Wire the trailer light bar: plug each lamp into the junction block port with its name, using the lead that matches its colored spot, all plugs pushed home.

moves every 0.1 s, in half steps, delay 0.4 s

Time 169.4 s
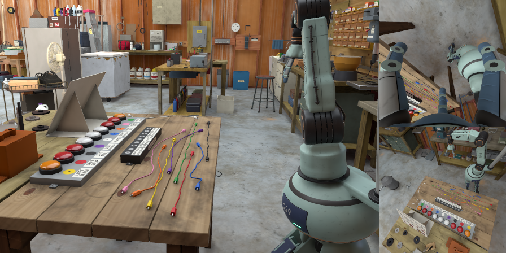C516 R619544614500600501528501404142t500418647i571541647m429541647e599479529

hold
R500496500
R500482500e502482501
R500466500e503464499
R498454499e503456499
R498448499e503460499
R500452500e502460501
R500460500e502460501
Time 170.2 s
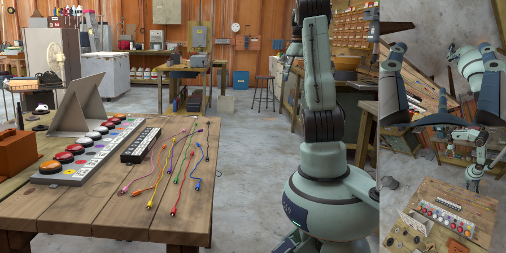C516 R619541614500600501528501404142t500418647i571541647m429541647e599478529

R500464500e502458501
R500472500e502456501
hold
hold
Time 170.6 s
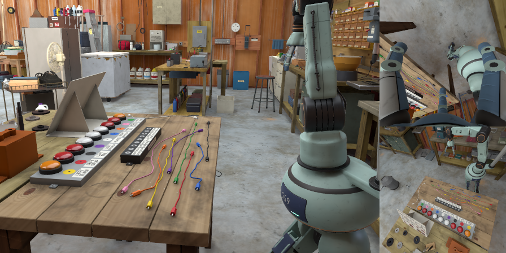C516 R619529613500600501528501404142t500418647i571541647m429541647e600466528

hold
R503498502
hold
hold
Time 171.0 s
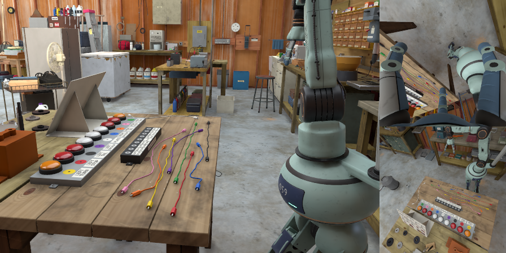C516 R618526613500600501528501404142t500418647i571541647m429541647e600460528

B500498499
B501495497
B501491494
B502487492
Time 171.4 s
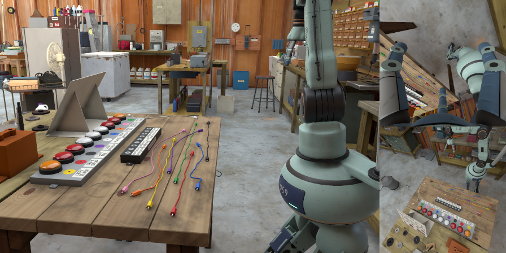C516 R619526614500600501528501404142t500418647i571541647m429541647e600461528

B502483490
B502480488
B503478486
B503475484
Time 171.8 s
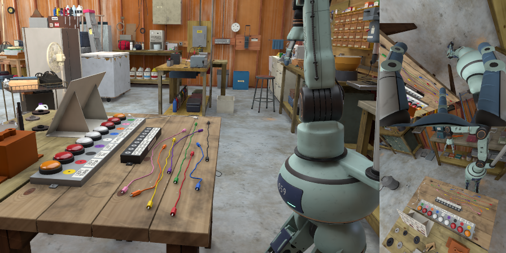C516 R619526616500600501526501404142t500418647i571541647m429541647e599461532

B503472483
B504469482
B504468480
B504466479
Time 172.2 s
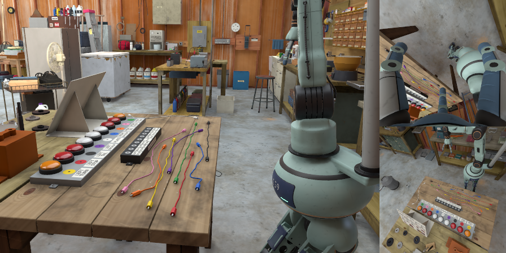C516 R620526624500600501522501403142t500418647i571541647m429541647e596461541

B504464478
B504462477
B504462477
B504462477
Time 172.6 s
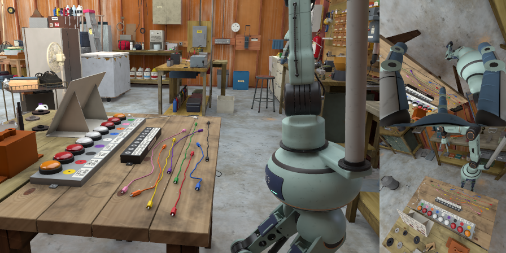C516 R622526636500600501516501401142t500418647i571541647m429541647e593461554

B504462477
B504463477
B504463477
B504464477
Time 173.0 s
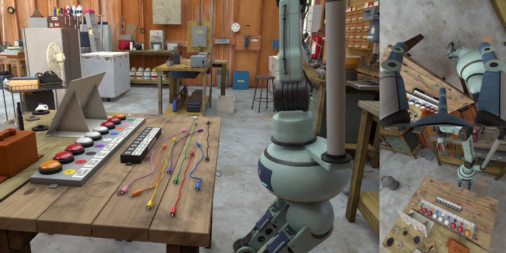C516 R625526649500600501510501401142t500418647i571541647m429541647e591461566

B504465478
B504466479
B504468481
B504470482
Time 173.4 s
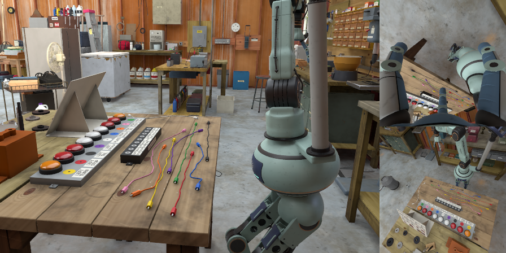C516 R629526662500600501503501400142t500418647i571541647m429541647e590461582

B503472483
B503475485
B503478487
B502482488
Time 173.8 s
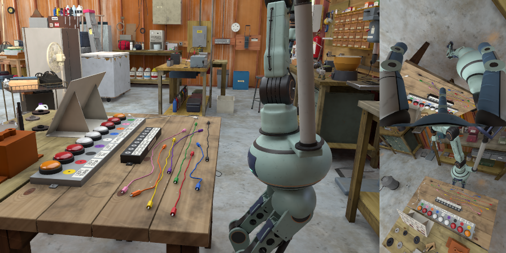C516 R633526674500600501497501400142t500418647i571541647m429541647e589461597

B502485490
B502488493
B501492495
B500496497
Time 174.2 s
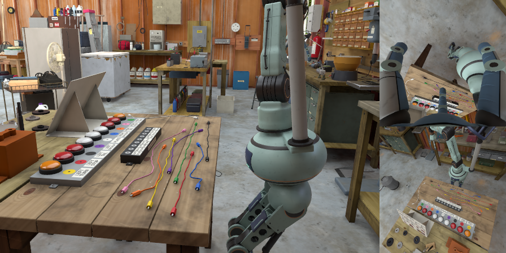C516 R637526683500600501492501400142t500418647i571541647m429541647e589461610

hold
hold
hold
hold
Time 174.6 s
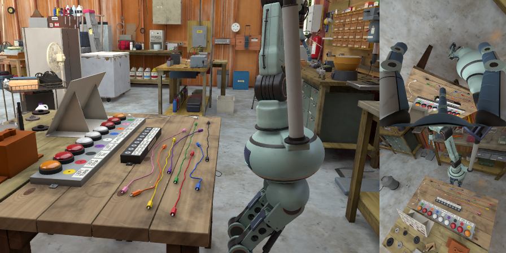C516 R639526686500600501490501400142t500418647i571541647m429541647e590461614

hold
hold
R486504500498484496500t500509500i492495500m508495500
R467510503495466492500t500512500i490494500m510494500
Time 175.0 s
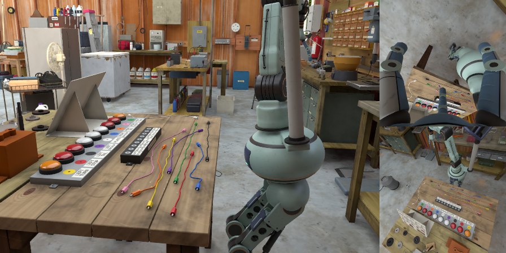C516 R639526686500600501490501400142t500418647i571541647m429541647e590461614

R445516505494452491500t500511500i490495500m509495500
R431520503492442490500t500508499i491495499m509495499
R428522504492436487500t500506500i491495500m509495500
R428522504492434487500t500505500i491494500m509495500
R427522505490434489500t500506500i490494500m510494500
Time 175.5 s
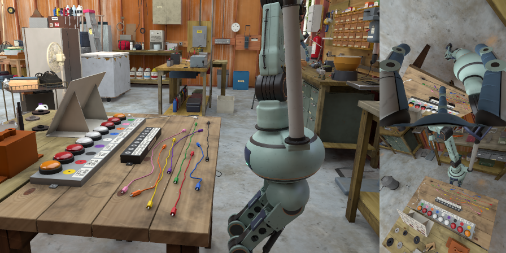C516 R634527686504600499508499400128t500428647i562536647m438536647e586460612

R427522505489432488500t500507500i490494500m510494500
R431520503489432488500t500508500i490495500m510494500
R430522502488430490500t500508500i490494500m510494500
R430522502488432490500t500508500i490494500m510494500
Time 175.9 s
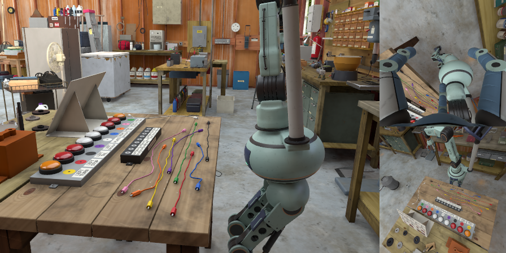C516 R620532687514599497548490413109t500435647i553531647m447531647e581460609

R431522503490434489500t500508500i490494500m511494500
R431522503489432488500t500508500i489494500m511494500
R431522503488432490500t500511500i489494500m511494500
R431522503488432490500t500512500i489494500m511494500
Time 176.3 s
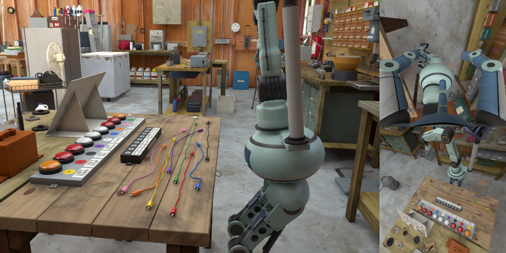C516 R603537688527596499586475456082t500445647i540523647m460523647e575460604

R431522503487432487500t500512500i490494500m510494500
R431520503487434487500t500512500i495497500m505497500
R431522503487434487500t500513500i496498500m504498500
R431522503487432487500
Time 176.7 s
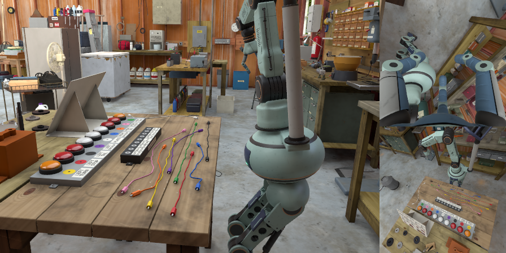C516 R588542689535594506593465507055t500457647i527516647m472516647e572460602

R434522502487434487500t500507497i489493495m511493495
R431522503488434485500t500504500i499499500m501499500
R431522503488436485500t500508498i491495496m509495496
R430524502488434482500t500501501i504503502m495503502
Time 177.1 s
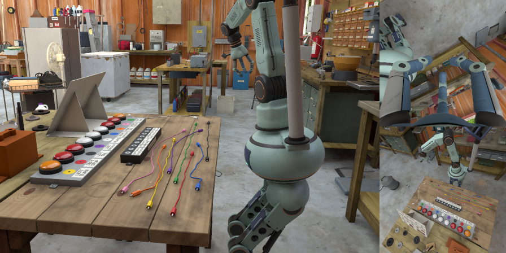C516 R574546690539591515576459550036t500470647i521512647m479512647e570460602

R430524502488432482500
R427522503488434482500i506503502m494503502
R428522504490436482500
R427524503491434480500
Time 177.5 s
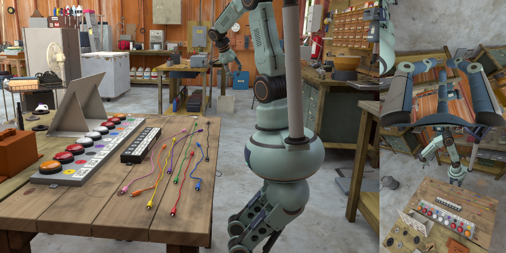C516 R559551691540588527536458584021t500479646i515508645m485508645e568461603

R427524503490434479500
R426526504491436477500
R424526503491436477500
R424524503494438477500
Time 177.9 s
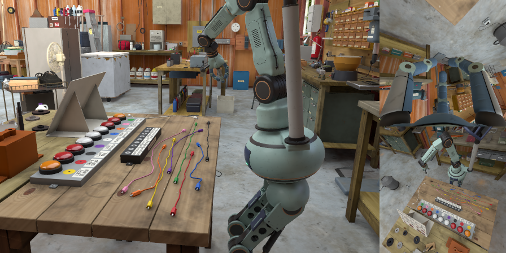C516 R541556692536584540478466591028t500478646i519511647m481511647e562463605

R426524504495438478500
R424526503495436475500
R423524505496436473500
R421526504497438475500
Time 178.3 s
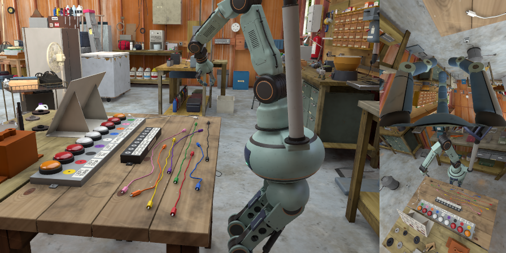C516 R524562694528582550432481570028t500478646i519511647m481511647e555465609

R421526504499438476500
R420526503500438474500
R419526504501438472500
R419528504503438473500
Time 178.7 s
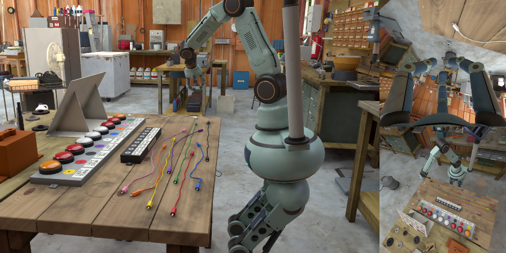C516 R508567695519579558407497535028t500478646i519511647m481511647e550468611

R419528504504440472500
R419526504507440471500
R417526506507440474500
R417528506509440472500
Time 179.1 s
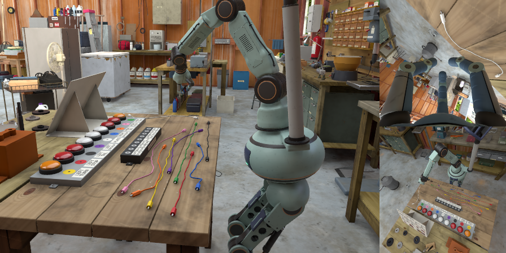C516 R488573696505576564403521484028t500478646i519511647m481511647e539475614

R417528506511442472500
R416528505513442473500
R414528504515442474500
R417530506517444473500
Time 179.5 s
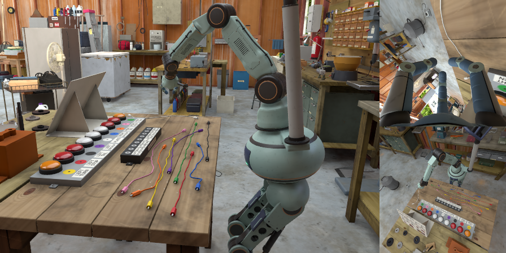C516 R471578697493574567423539449028t500478646i519511647m481511647e533480616

R418534509517444473500
R417540510520444473500
R420544510522444474500
R426548511521450475500
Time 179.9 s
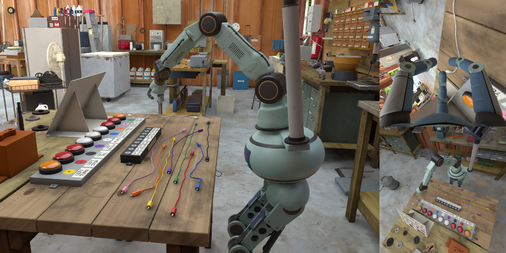C516 R450585699478570568467560427028t500478646i519511647m481511647e522491620

R432552513520456477500
R447542511515466484500
R463530509509478489500
R481514507505490496500
